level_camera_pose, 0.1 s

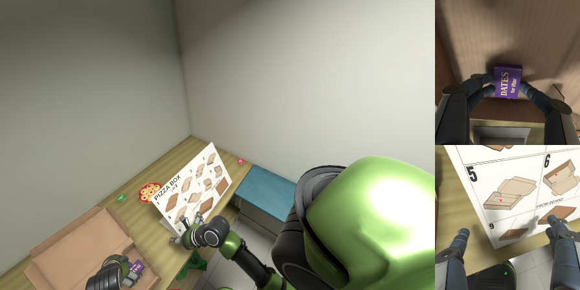R -137 738 286, -36 75 56, 75 -13 65, 126, tips 0 -75 145, 12 74 147, -12 73 147. L -347 813 147, 11 98 13, -78 0 63, 38, tips 0 27 145, 12 -29 146, -12 -28 146. Base. Head -33 41. Camera 1699, 0 66 75, 100 0 0
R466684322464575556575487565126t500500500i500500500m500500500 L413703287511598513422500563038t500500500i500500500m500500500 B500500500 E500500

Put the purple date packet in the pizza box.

L413704287511598514422500563024t500493498i500506499m500507498
